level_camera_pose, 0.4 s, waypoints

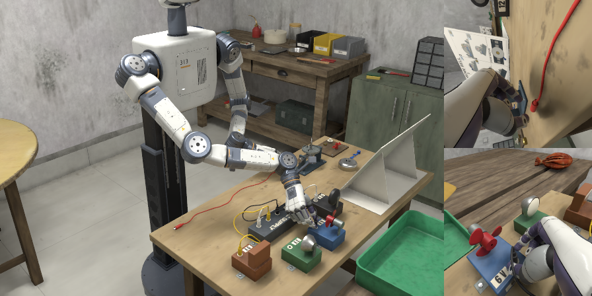R 294 870 1144, 57 78 -25, -36 -4 -93, 11, tips 15 28 124, 15 66 126, 7 43 73, -10 41 63, -21 39 58. L 220 902 1587, 58 61 53, -70 5 71, 12, tips 15 -28 124, 15 -65 126, 7 -44 74, -10 -40 66, -22 -39 59. Base. Camera 937, -1 46 89, 100 2 0
R574717536557578475464496407011t500500500i500500500m500500500r500500500l500500500 L555725647558561553430505571012t500500500i500500500m500500500r500500500l500500500 B500500500

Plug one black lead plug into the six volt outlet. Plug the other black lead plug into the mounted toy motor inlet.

R573715537555580475466495406012i500501500m500501502r500500503l500500501 L555726647558561553430505571012r500500499l501500500
